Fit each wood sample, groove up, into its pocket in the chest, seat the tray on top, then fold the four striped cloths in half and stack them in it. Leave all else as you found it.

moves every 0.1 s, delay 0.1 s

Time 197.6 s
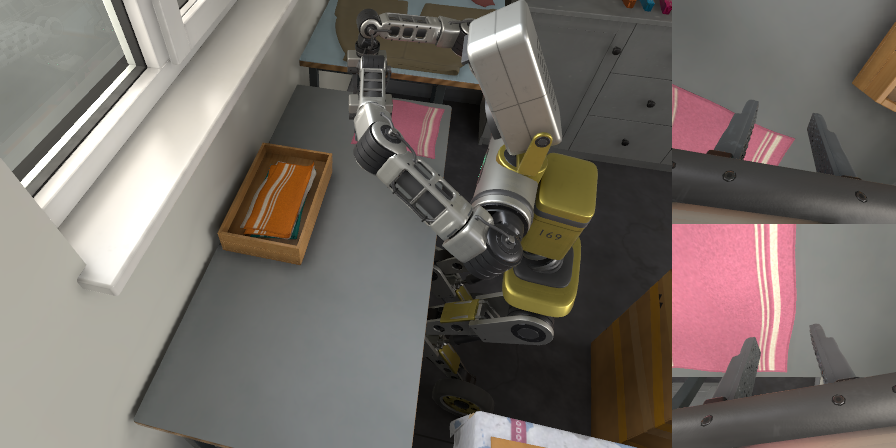C551 R527706549500600500400500505050e598663548 L524706496500600499400500505050e520650424

B500500433
B500500441
R499500500 B500500452
R499500500 B500500464
L499500500 B500500478
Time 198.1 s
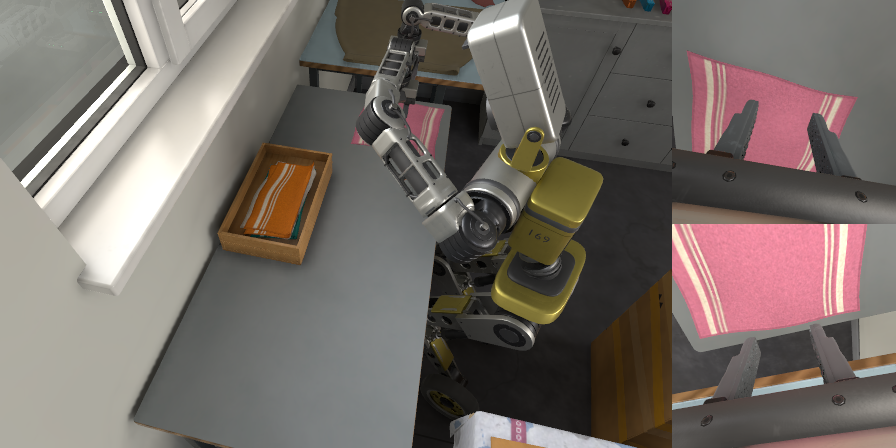C551 R554706563500600500403500525050e624663547 L541706511500600499403500525050e522650442

R499500499
R498500499 L498500499
hold
hold
hold
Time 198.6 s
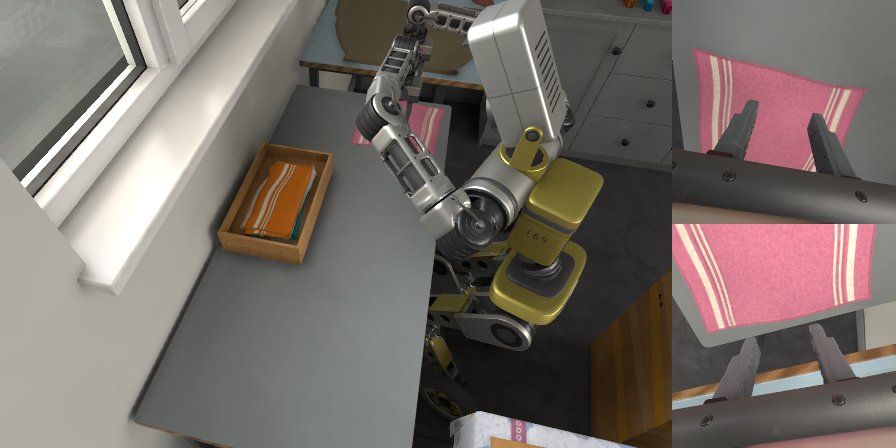C551 R556706563500600500404500527050e625663547 L541706512500600499404500527050e522650443

R500503500 L500503500
R500508500 L500508500
R501515500 L500515500
R501520500 L500520500
R500524500 L500523500
R500525500 L500525500
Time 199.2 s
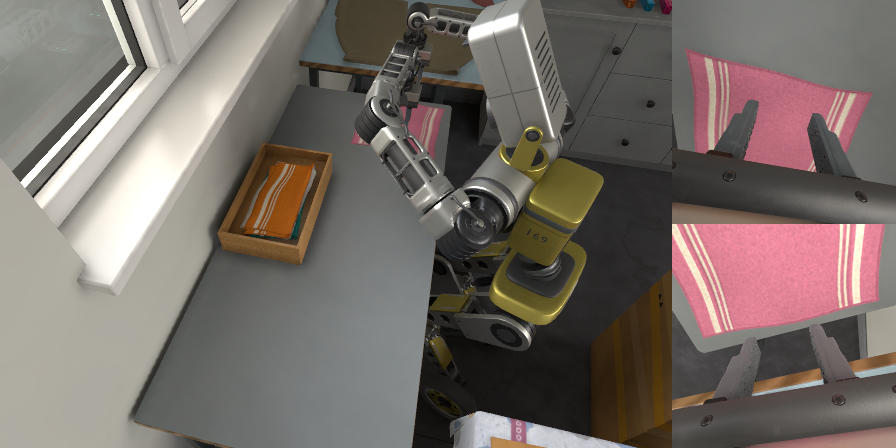C551 R556713563500600500404500527050e626667548 L542713512500600499404500527050e520654443

R501525500 L500525500500501500500
R501524500500501500500 L500525500
R501524500 L500524500
R501522500 L500522500501500500500
R500516501 L500516500
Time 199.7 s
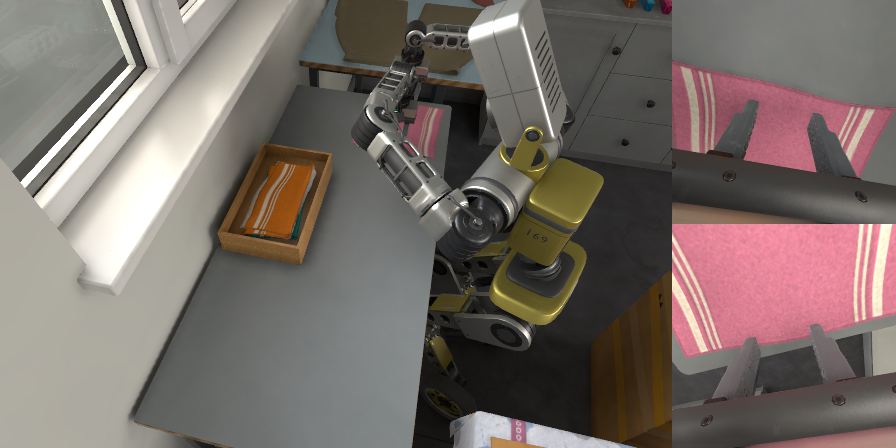C551 R556725563500600500404500528050e627671548 L541725512500600499404500528050e519659444

R500510500 L500511500
R500505500
hold
hold
L500500500
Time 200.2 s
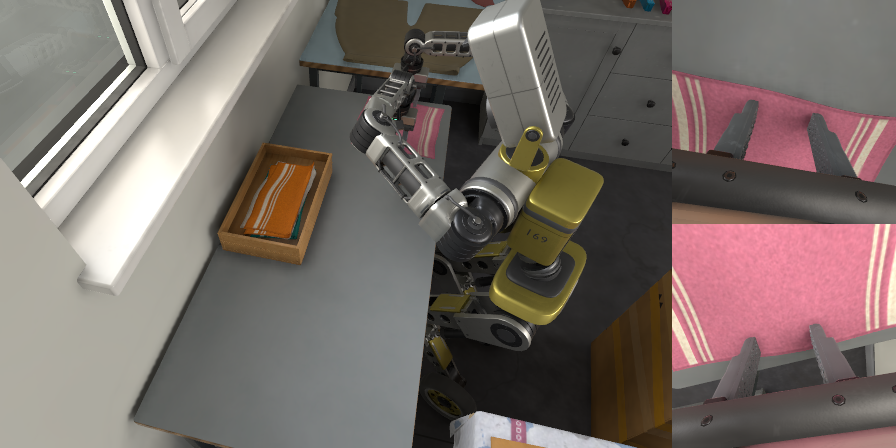C551 R557730563500600500404500528050e627673548 L542730512500600500404500528050e519661445

hold
R500502500 L500503500
R500504500 L500506500
R500506500 L500507500
R500505500 L500506500
R500506500 L500507500
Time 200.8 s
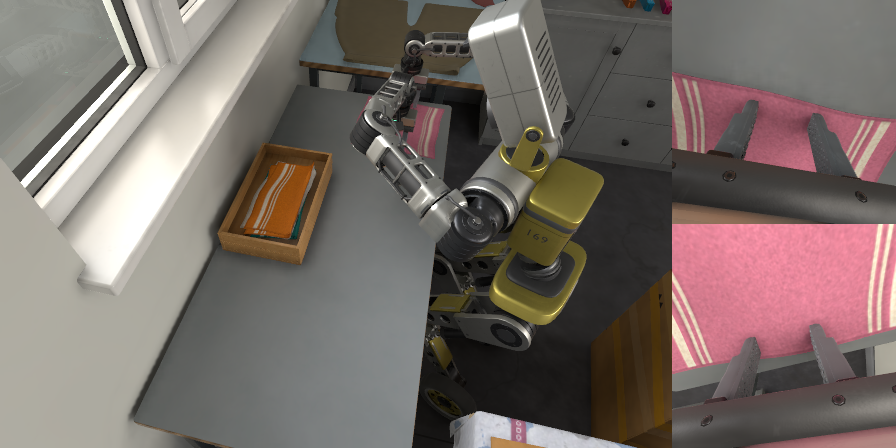C551 R557731563500600500404500528050e627673548 L542731512500600501404500527050e518662445

L500506500
R500505500 L500505500
R500505500500500500495 L500505500499500500495
L500504500
R500504500
hold
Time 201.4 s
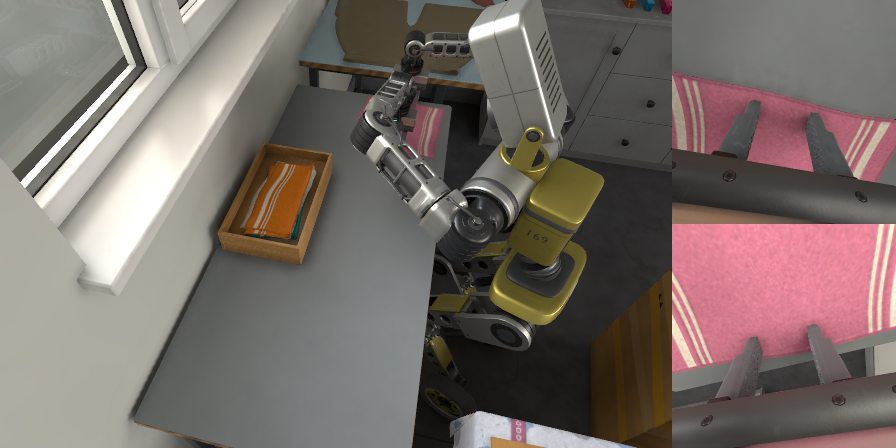C551 R557731563500600501404500528046e627673548 L542731512500600500404500527046e519662445

R499504500499500500494 L500504500500500500494
hold
R499504500500500500494 L500504500500501500494
hold
R500505500500500500495 L499504500500500500494
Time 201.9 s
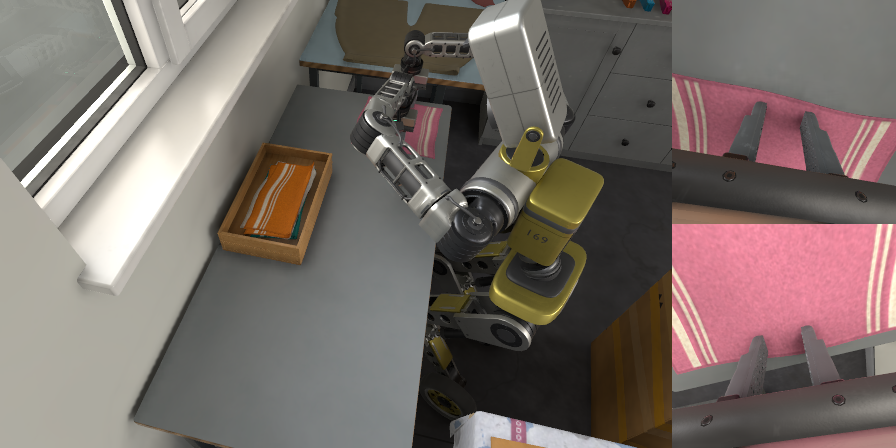C551 R557731563500600501404500528035e627673548 L542731512500600500404500528035e519662445

hold
R500505500499500500497 L499505500
hold
R500505500500500500496 L499504500499500500495
hold
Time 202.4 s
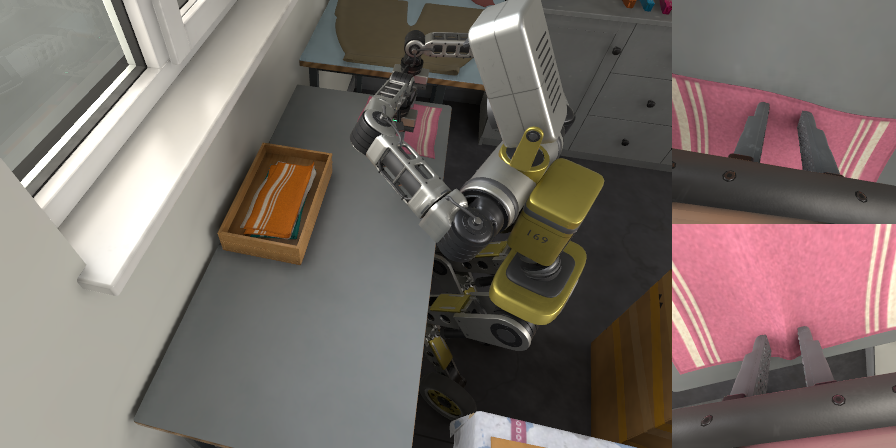C551 R557731563500600500404500528025e627673548 L542731512500600500404500528025e518662445

L499505500500500500497
hold
R499505500499500500494 L500504500500500500496
hold
R499504501500500500494 L500505500499500500494
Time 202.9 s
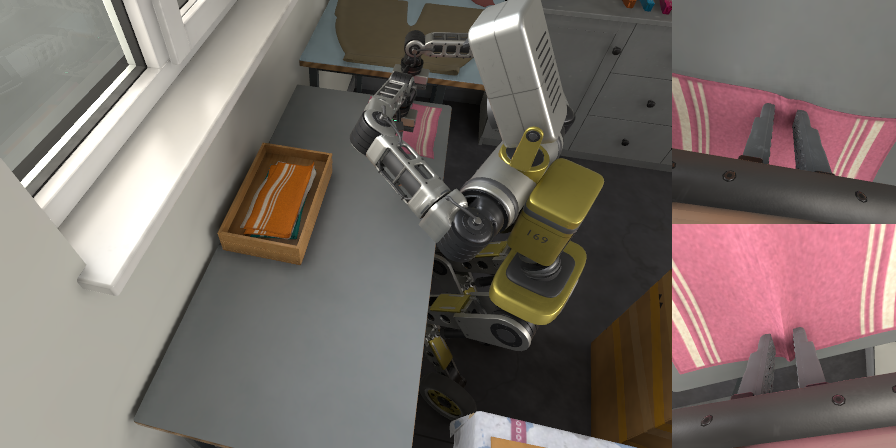C551 R557731563500600500404500528020e627673548 L542731512500600501404500528020e518662445

hold
R500505500500500500493 L501505499499501500493
R500504500500500500493 L500505499500501500493
R500505500499500500495 L501505499499500500495
hold
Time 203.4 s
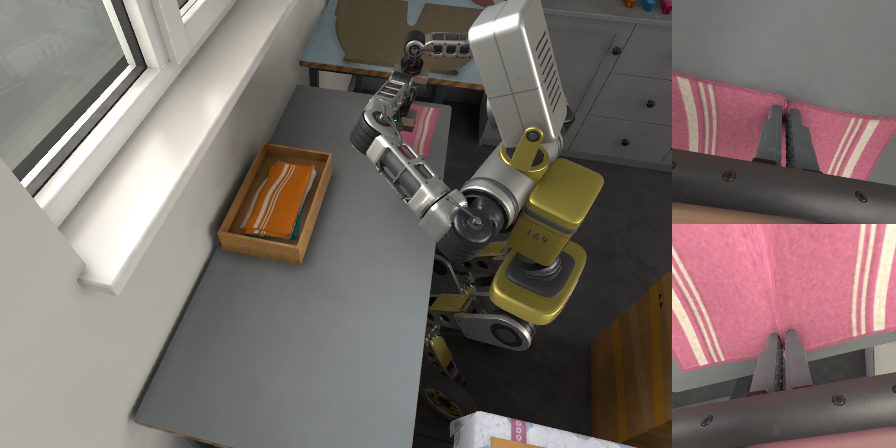C551 R556731563500600501404500528003e627673548 L541731512500600501404499528006e518662445

R500504501
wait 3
R500505500
hold
hold
R500502501 L501503499
R500499501 L501499499
R500492500 L501492499
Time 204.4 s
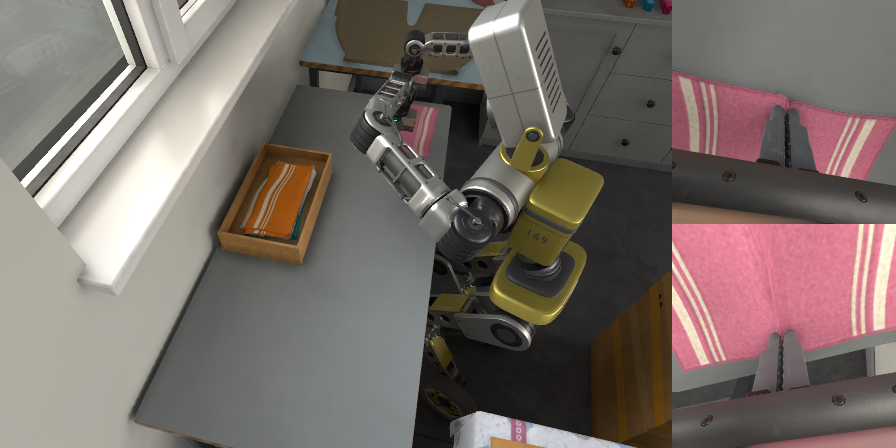C551 R556731563500600499404500528002e627673548 L542731512500600500404500528002e519662445

R500484500 L500485500
R500478500 L499479500
R500476501 L499476500
R500475500 L500475500
R500475500 L500475500500501499500
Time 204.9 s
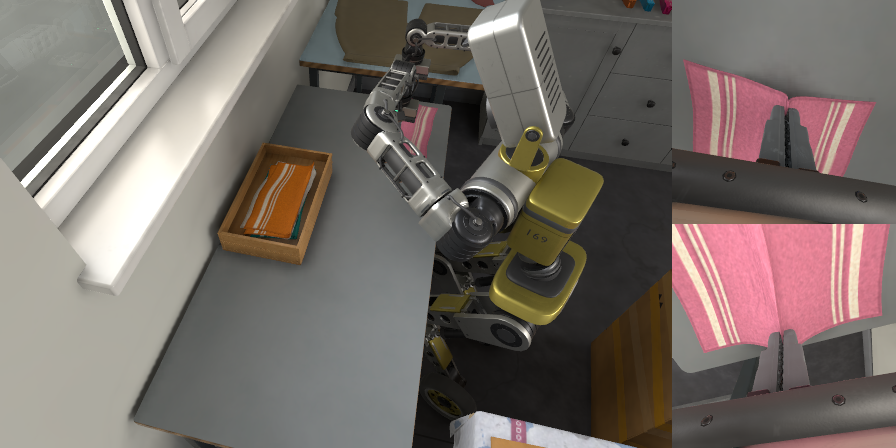C551 R557720563500600499404500528002e627670548 L542720512500600500404500528002e519657444

R500475500 L500475500
R499475500 L499475500
R500475500501500499500 L499475500
R500476499 L500476499
R499476496 L498476497
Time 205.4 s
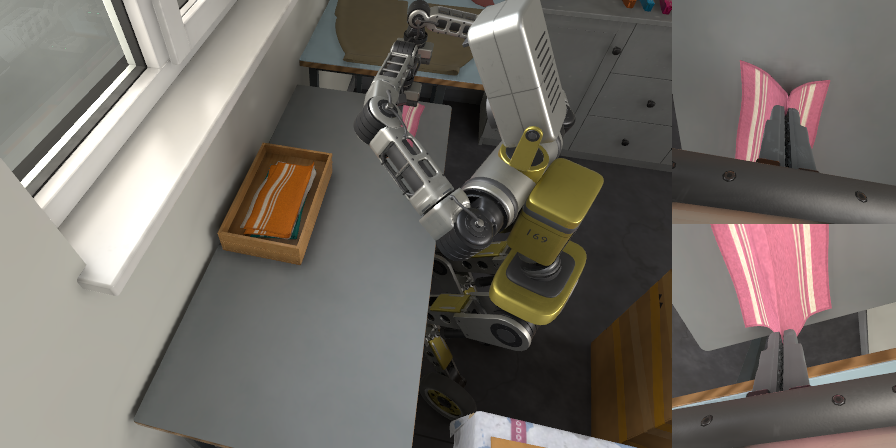C551 R556708563500600500404500528002e626666547 L541708512501600500404501529002e520652443

R498476494 L496476494
R496477489501502502500 L492477490500502502500
R494478484501504504500 L489478486501504504500
R494480479502505505500 L486480483502505505500
R493482476502505506500e505490498 L484482480502506506500
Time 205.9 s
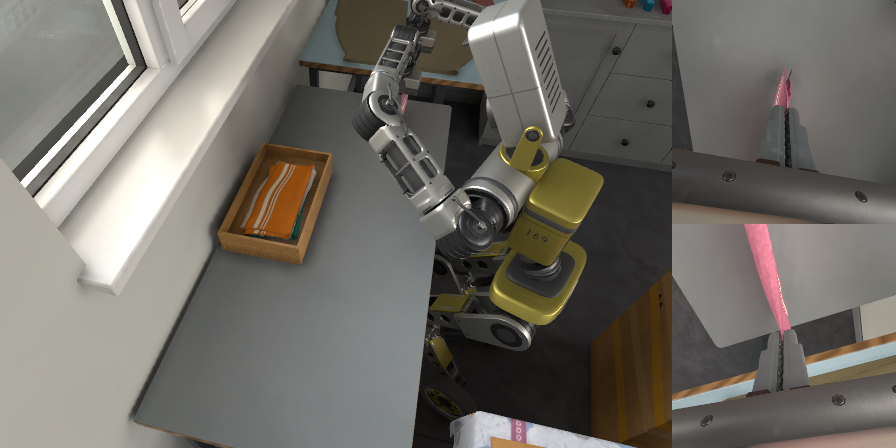C551 R554694556496600502406495532002e625660546 L537695506496600502406496533002e518644436

R492485474502505506500 L483485478502506506500
R492486473502506506500 L483485477502505505500
R491486473503506505500 L482486477502505505500
R491486473502505505500 L483486477502506506500
R492486473502505506500 L483486478502506506500
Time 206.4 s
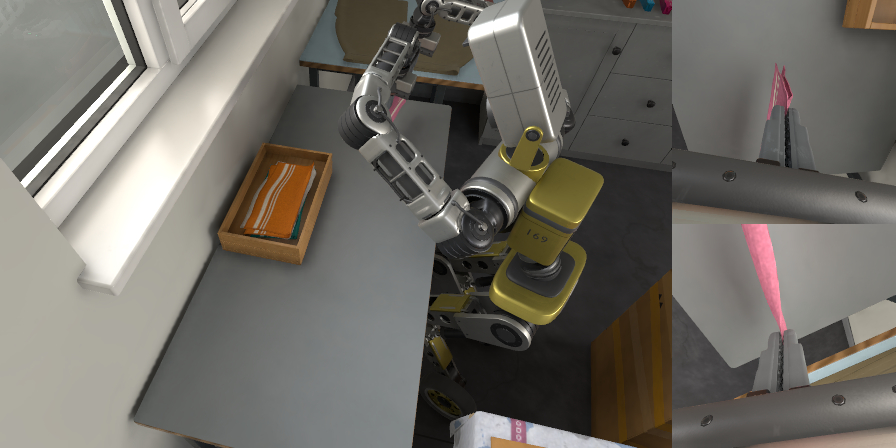C551 R550687542486599508410484541002e625656545 L528687494486599507411484542002e511638422

R492486473502505506500 L483486478502505505500e491490472
R493487476502505505500 L484487480502505505500
R494489479502504504500 L487489483502504504500
R496492486501503503500 L491492488501503503500
R497496492500502502500 L494495492
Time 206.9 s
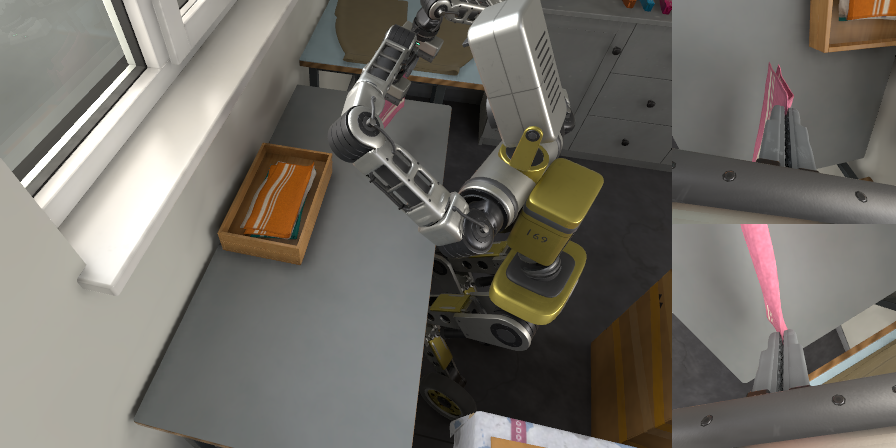C551 R547681530479597513415476547002e624652544 L521681484479597512416476548002e507635411

R498498496500501501500 L497498497500501501500
hold
hold
hold
hold
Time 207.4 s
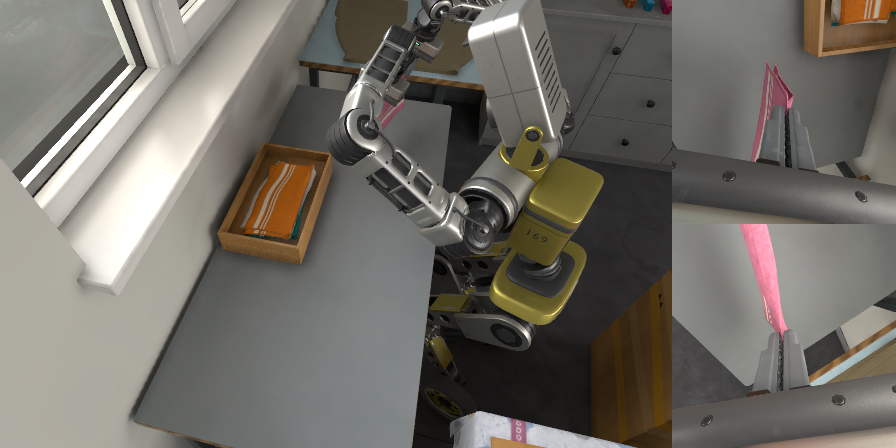C551 R546680529478597513416475548002e623651543 L520680483478597512417475549002e507634409

B500500503
B500500514
B500500531
L499500499 B500500547
R499500499 L499500498 B500500559
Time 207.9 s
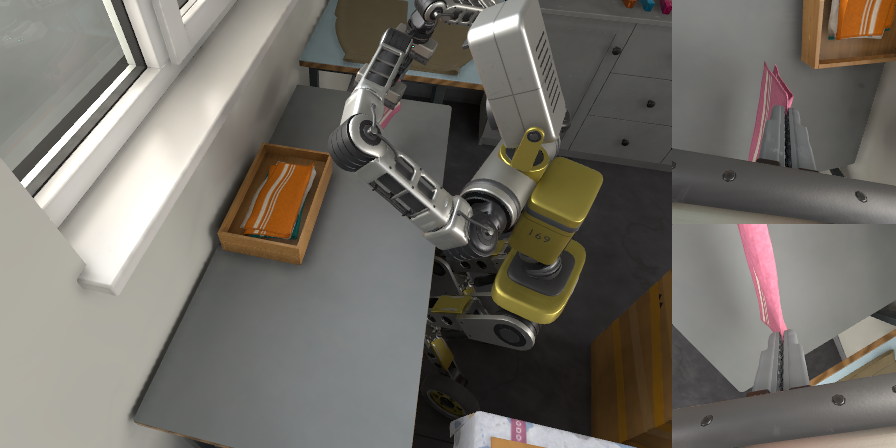C551 R538680524477597511412475541002e613651544 L515680476477597510413475542002e508634401

B500500566
B500500569
B500500566
R500500500 B500500559
B500500548
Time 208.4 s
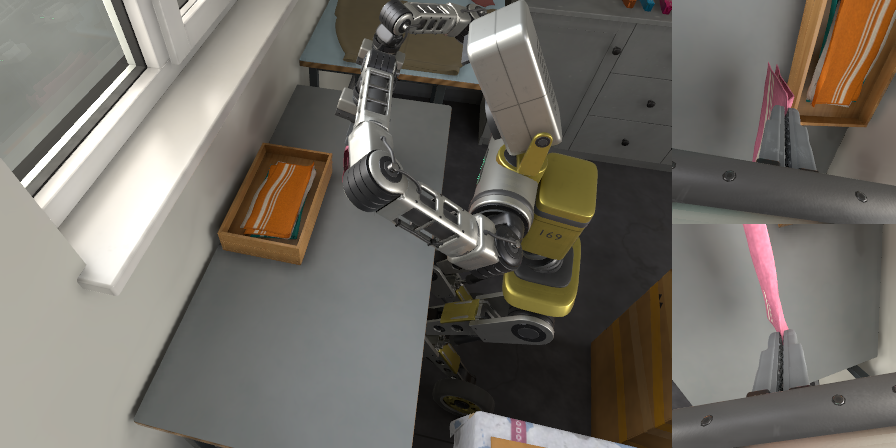C551 R516680504475597505405475519002e584651542 L505680452476597505405475520002e516634378

B500500533
R500500501 L500500501 B500500515
R501500502
hold
hold
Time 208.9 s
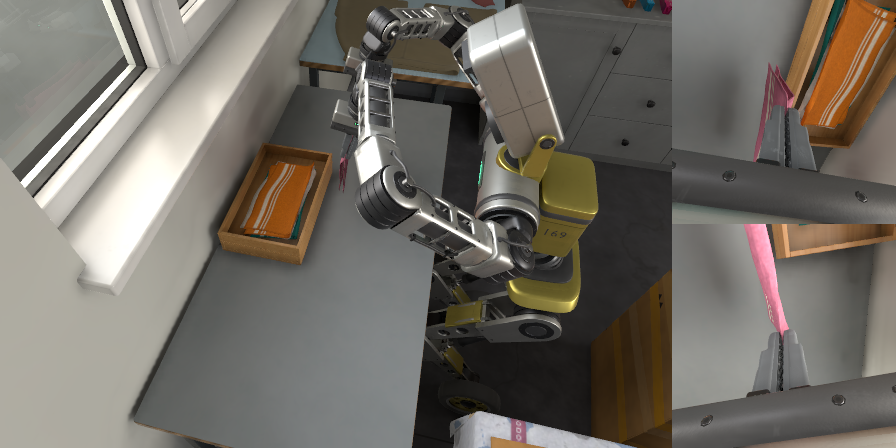C551 R511680499475597504404475514002e577651540 L504680446475597503404475515002e519634373

L500500500
hold
hold
hold
hold
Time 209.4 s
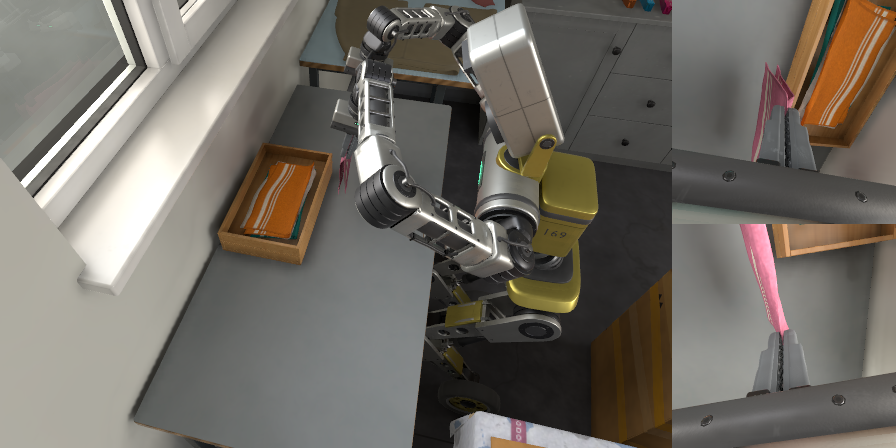C551 R511680499475597504404475514002e577651540 L504680446475597503404475515002e519634373

hold
R498500498500500501500 L497500498500500501500
R495499495500500502500 L494499495500500502500
R489499491501501504500 L488499491501501504500
R485498487501501506500 L483498487501501506500
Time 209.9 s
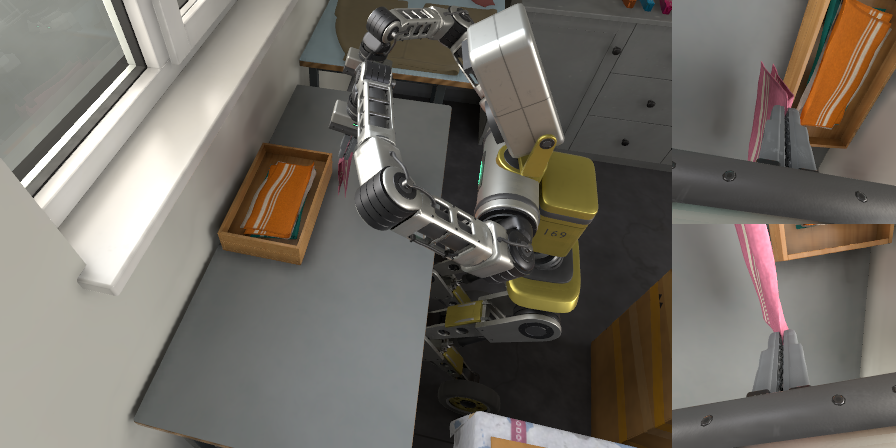C551 R509680497472596504405472514002e575651539 L501679444472596504405472515002e519635370

R481498483502501507500 L478498484502501507500
R478497481502502508500 L476497482502501508500
R477498480501502509500 L475498481502502509500
R477498481501501509500 L474498481501501509500
R478497481502501509500 L474497481501501509500
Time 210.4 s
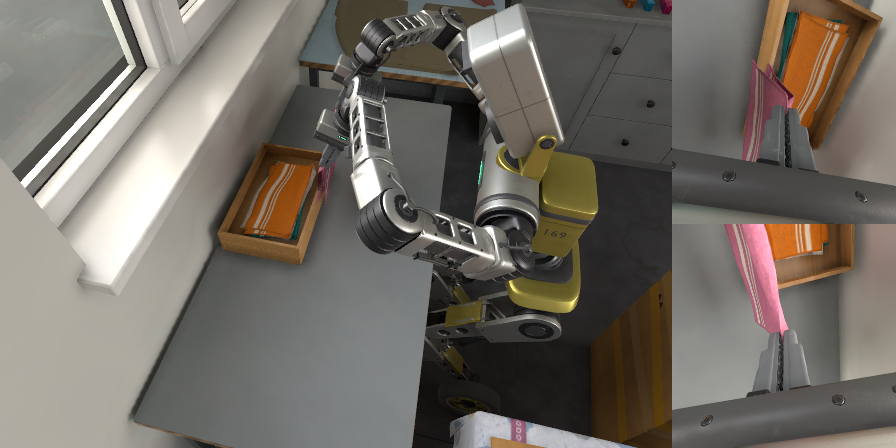C551 R499679488460591507410459516002e569649535 L490679436460591507410459516002e519636361

R477497481502502509500 L475497481502502508500
R477497482502502509500 L474497482502502509500
R476498483501501509500 L473499484502501509500
R475500486501501509500 L472500487501501509500
R474501489502501508500 L472501489502501508500e501506488
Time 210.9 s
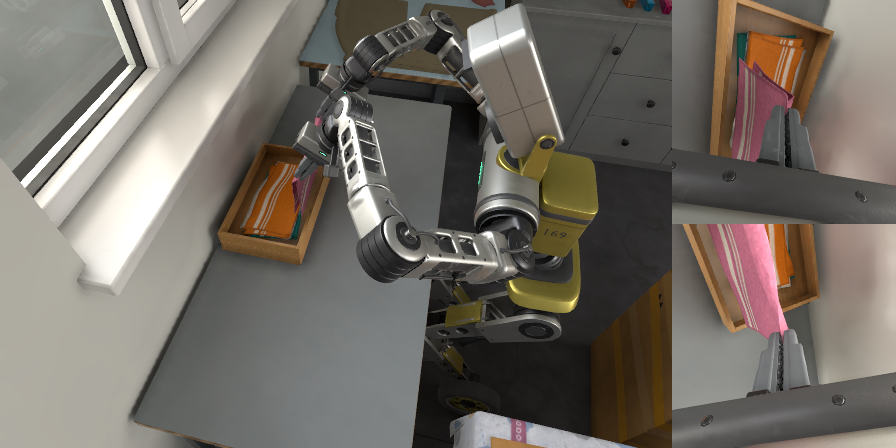C551 R487677478447584511418445517002e562648527 L476677426447584511418445517002e519640351

R473502493502501507500 L471502492502501507500e500505492
R473503495501501507500 L471503495502501507500
R473505498501501507500 L471505498501501507500
R473506500502501507500 L472506500501501506500
R473506501502500506500 L473506502502500506500
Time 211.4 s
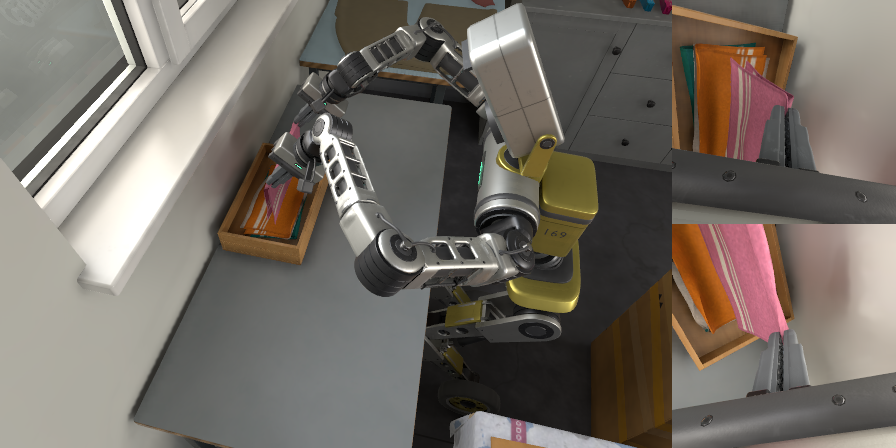C551 R471679475436575515427434517002e554650519 L459679423436575515426434517002e518645347

R474506501501500505500 L474507502501500506500
R477507503501500504500 L476507503501500504500
R479507503500500503500 L478507503501500503500
R480508504500500502500 L480507504
R481508504500500502500 L481507504500500502500
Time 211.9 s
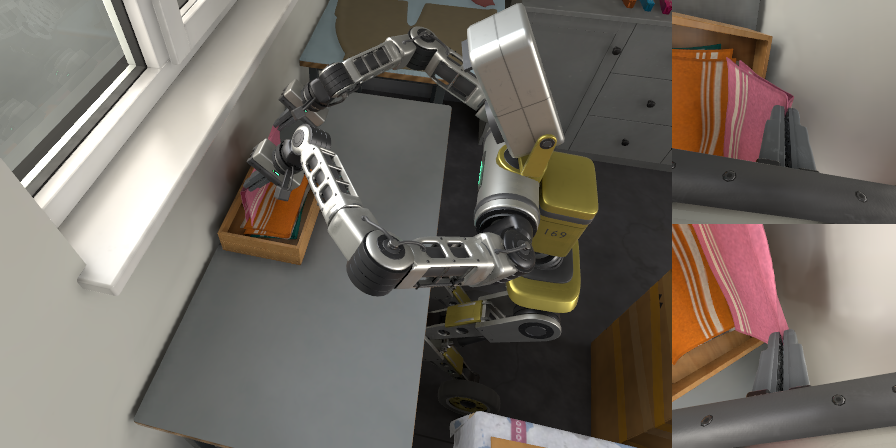C551 R458683476431571516431430516002e550654515 L446683424431571516431429516002e515649350

R483507504 L483507504
R485506504501500501500 L485507504
R489504503501500501500 L489505502501500501500
R494503502 L494503502
R498501500500500501500 L497500500500500501500
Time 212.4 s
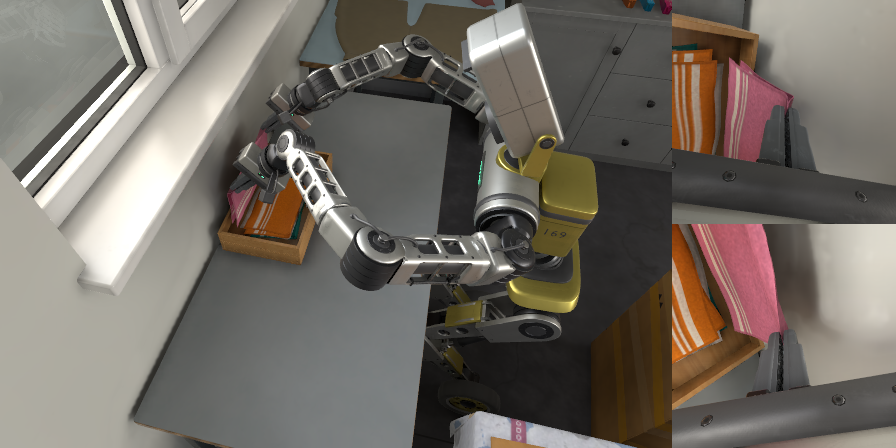C551 R452686478430570516432428515002e547656512 L439686426430570516432428515002e512651354

R499500500
L500500500
hold
hold
hold
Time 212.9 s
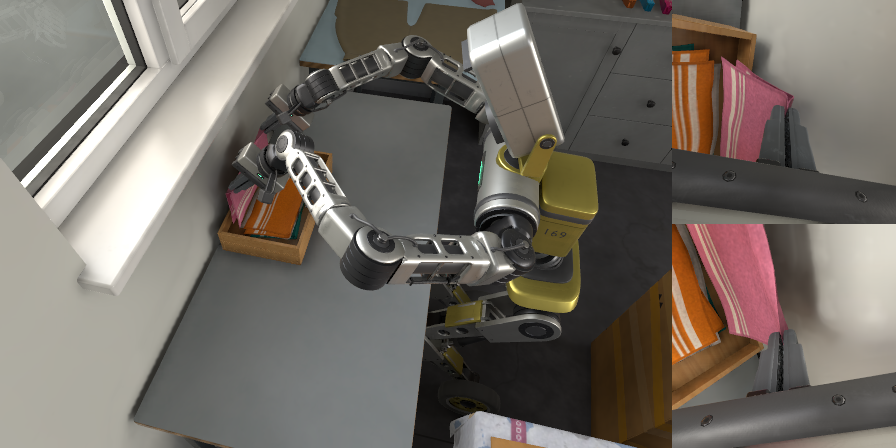C551 R451686478430569516432428515002e547656512 L439686426430569516432428516002e512651354

hold
hold
R500500500
hold
hold
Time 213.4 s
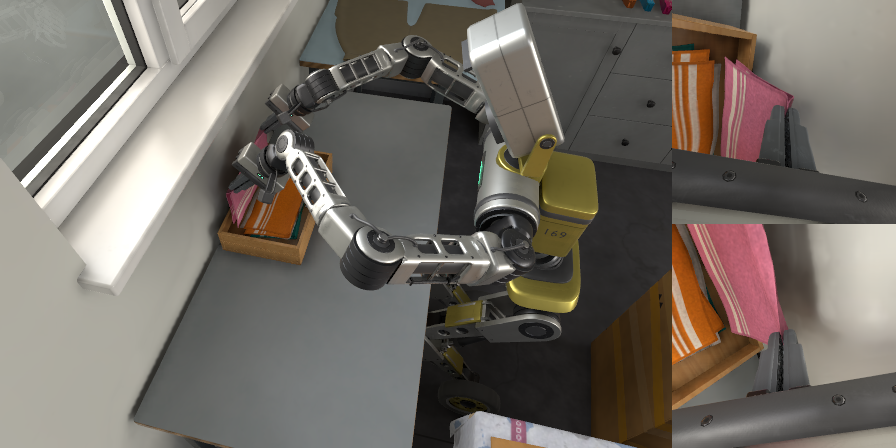C551 R451686478430569516432428515002e547656512 L439686426430569516432428516002e512651354

hold
hold
hold
hold
hold
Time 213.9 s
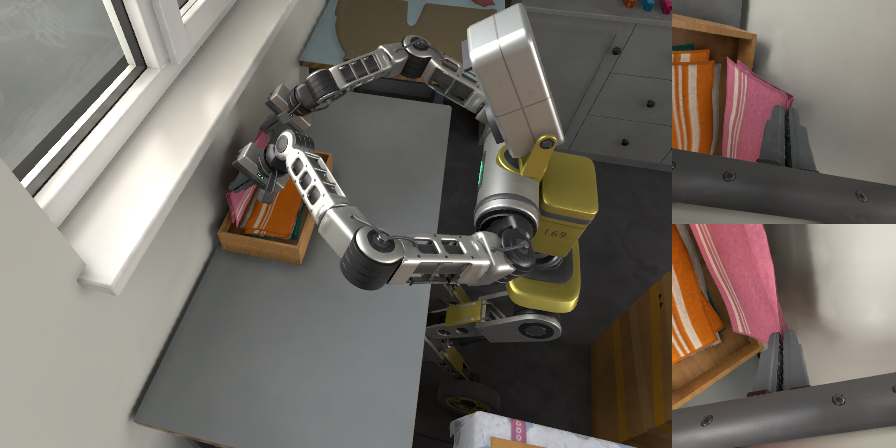C551 R451686478430569516432428515002e547656512 L439686426430569516432428516002e512651354

hold
hold
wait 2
R501501500 L501501500
R502503499 L502503499
R504505499 L504505499
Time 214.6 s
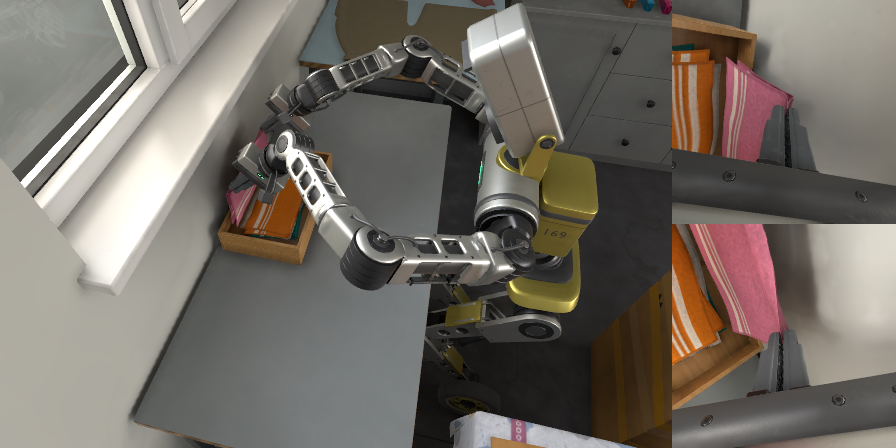C551 R452687478430569516432428516002e547657512 L440687426430569516432428516002e512651354

R506507499e503498504 L506507499500501500500
R507508499 L508508499
R508509498 L508509498
R509510498 L509510498e502499495
R510511498499500499500 L510511498500500499500
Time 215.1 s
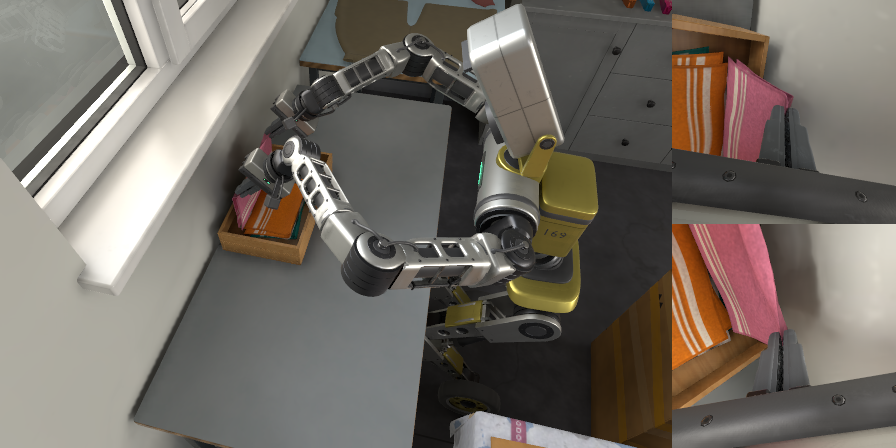C551 R455691477430569516432428515002e549657515 L443691425430570516432428516002e513652351

R511511498 L510510498500500499500
R511511497500500499500 L510510497500500499500
R511511497500500499500 L511511497500500499500
R511511497 L512511497
R512511498500501499500 L512512497
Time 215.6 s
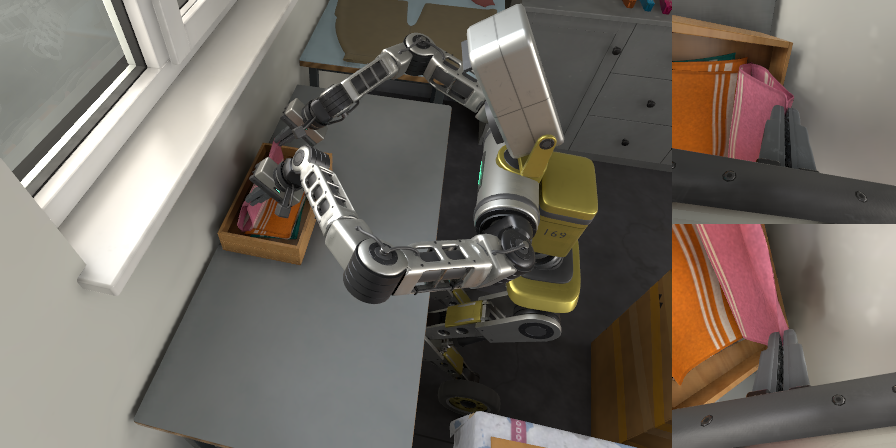C551 R461696476431571516431429516002e550658518 L449697424431571517431429516002e514653348

R512512497 L512512497500500499500
R512512496500500499500 L512512497
R512512497 L512512497499500499500
R512512497 L512512497
R512512497 L512512497
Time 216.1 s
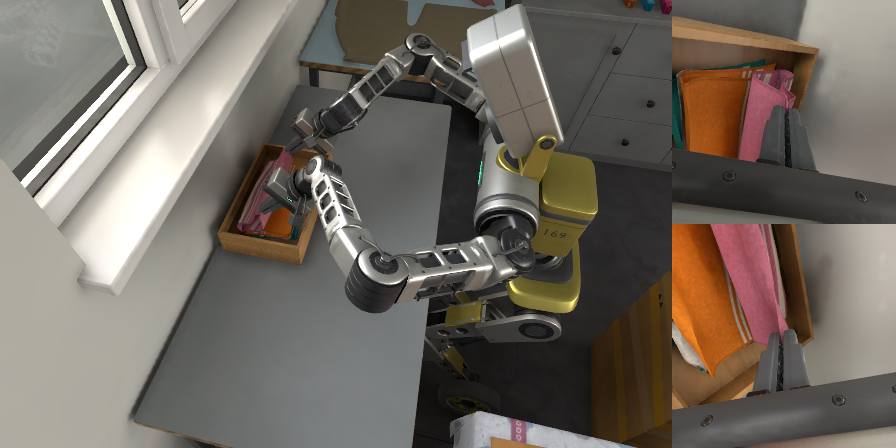C551 R467703474432572516430430516002e551660521 L455703422432572516430430517002e514655345

R512511497500500499500 L511511497
R511510498 L511510497500500499500
R510510498500500499500 L511510497
R511510497 L511510497500500499500
R511510497499500499500 L511510497
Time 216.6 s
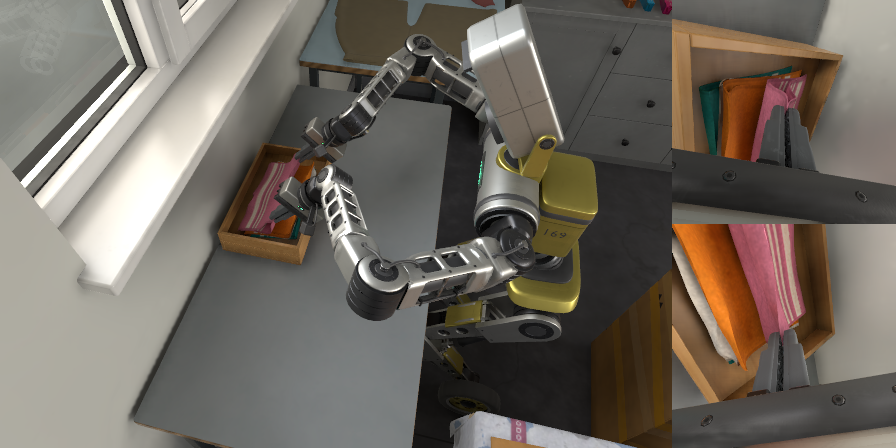C551 R473709473433572516429431516002e552662523 L461709421433573516429431517002e514657343

R511509497 L511509498500500499500
R510508498500500499500 L510508498e501498499
R509506498500500499500 L509506498499500499500e501498499
R509505498 L509504498e501500498
R508504498500500499500 L508504498500500499500e501501498
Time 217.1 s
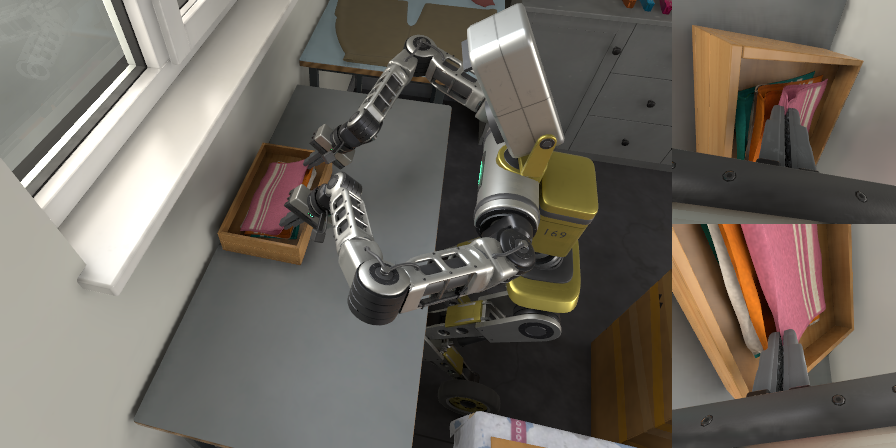C551 R478712472434573515428432517002e553663524 L466712420434574516428432517002e515657342

R506502499 L506503498
R504502499 L504502499
L502501499
hold
hold
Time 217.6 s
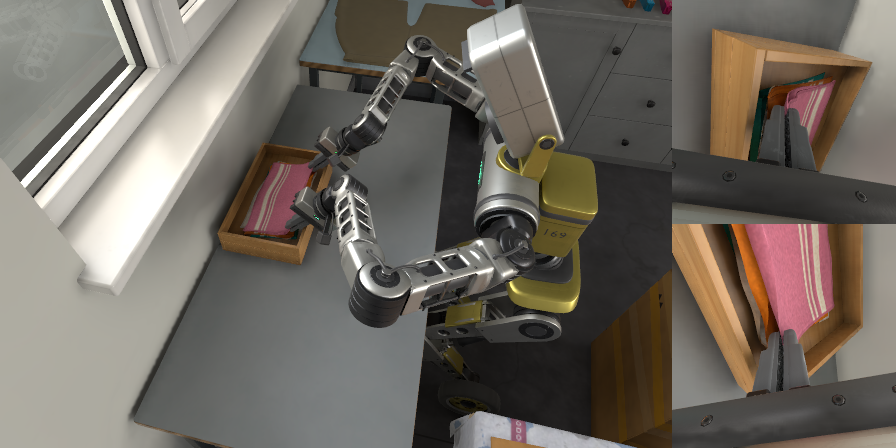C551 R481714471435574515428433517002e553663524 L469714419435574516428433517002e515658341

hold
R500500500500500500513 L500500500500500500513
hold
hold
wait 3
R502498499 L501498500
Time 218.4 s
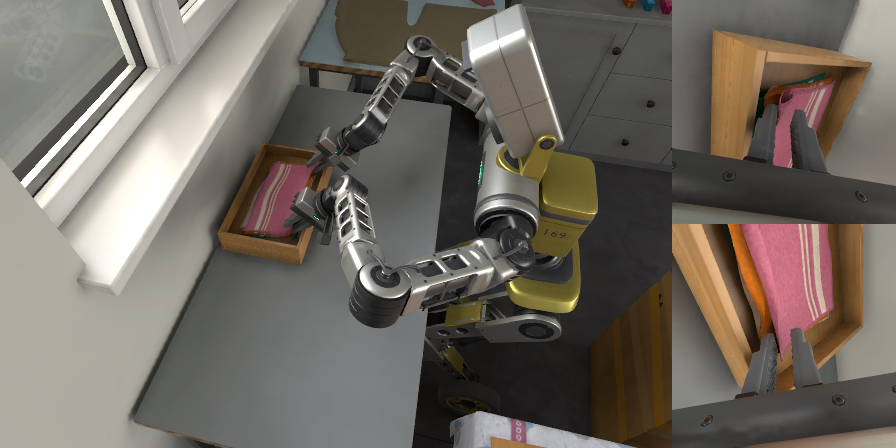C551 R481714471435574515428433517015e553663524 L469714419435574516428433517015e515658341

R504495499500500499500 L503496499
R506491499 L506492498499500499500
R508489498499500499500 L509489498
R510488497499500499500 L510486498500500498500
R511486497500500499500 L511486498
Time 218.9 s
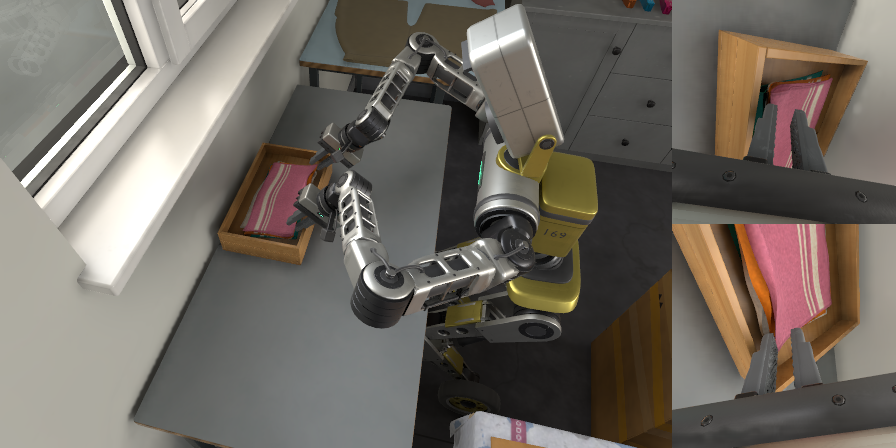C551 R484710470436575515427434517015e554661525 L472710418436575515427434517015e516656340

R511486498500500498500 L511487497499500499500
R512486498499500498540 L511486496499499499540
R515483499499500497540 L513483494499499497540
R519480500499500495540e509485503 L516480492499500495540
R523478501499500494540 L519478489499500494540
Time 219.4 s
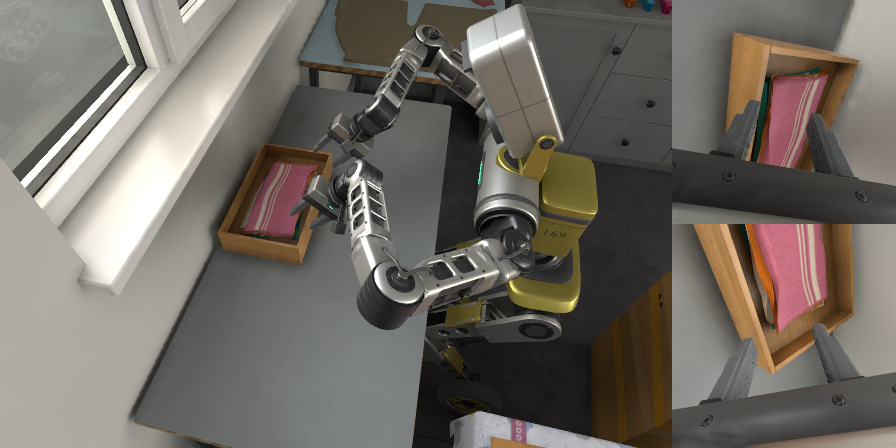C551 R493701469440579514423438518067e557655526 L480701416440578514424438518057e520652336

R524477502499500493540 L521477487498500493540
R525476503498500493515 L522476486498500493524
R525475502498500493500 L522475486498500493500
R525476502498500493500 L521476486498500493500e512490491
R523478502499500493500 L519478488498500493500e511490493
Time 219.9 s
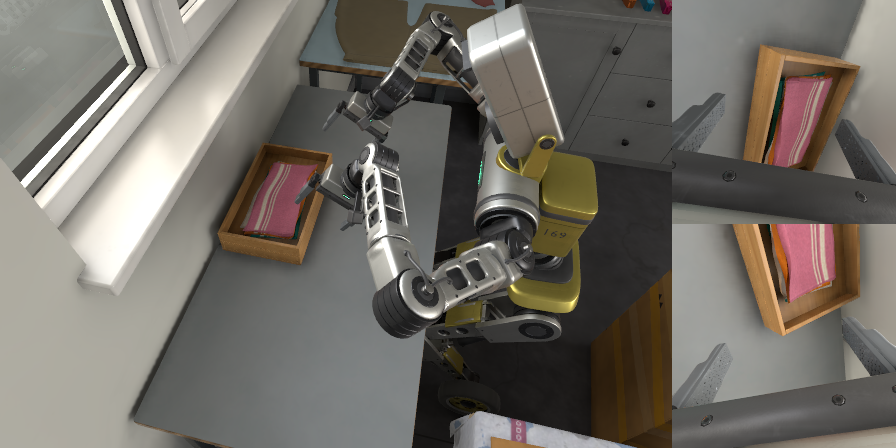C551 R505689470449585511417448519110e563650529 L490689409449585512417447519110e525648332

R517484502499501495500 L514484491499500495500
R511490501499500497500 L509490494499500497500
R505496501 L504495497
hold
R500500500
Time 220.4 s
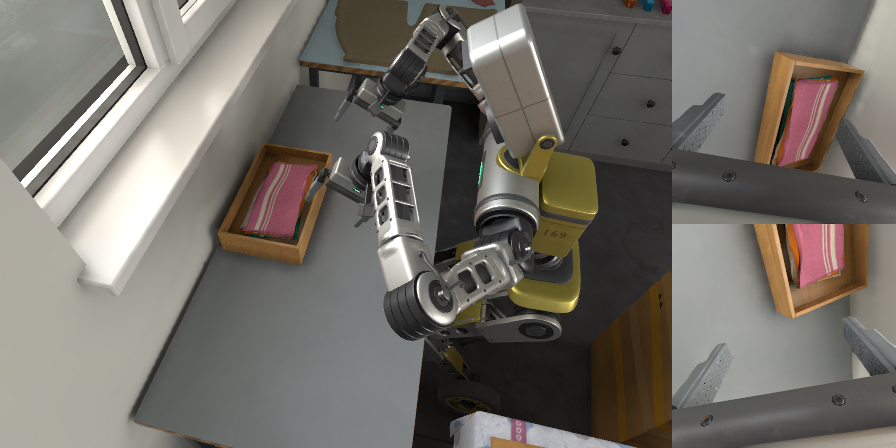C551 R511683471454588510414453520110e566646530 L496683406454588510414453520110e529645329

hold
hold
hold
hold
hold
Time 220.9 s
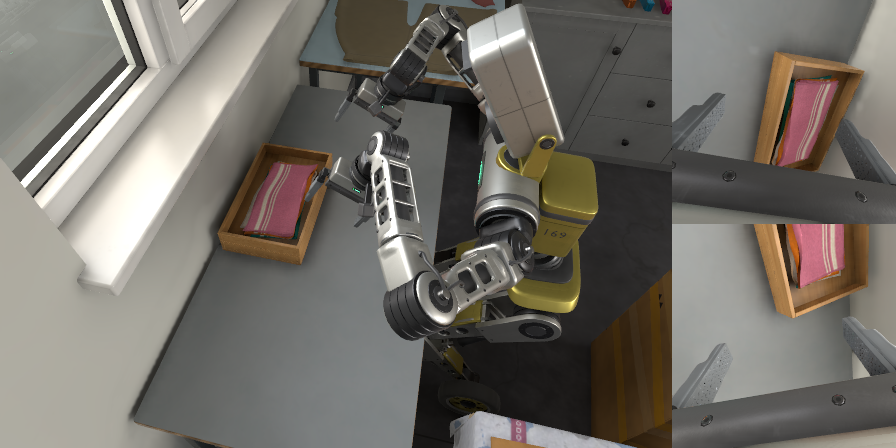C551 R511683471454588510414453520110e566646530 L496683406454588510414453520110e529645329

hold
hold
hold
hold
hold
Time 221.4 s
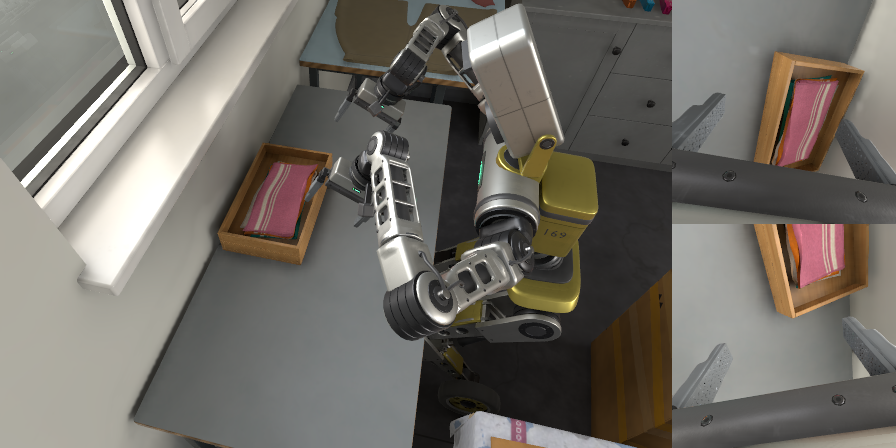C551 R511683471454588510414453520110e566646530 L496683406454588510414453520110e529645329

done
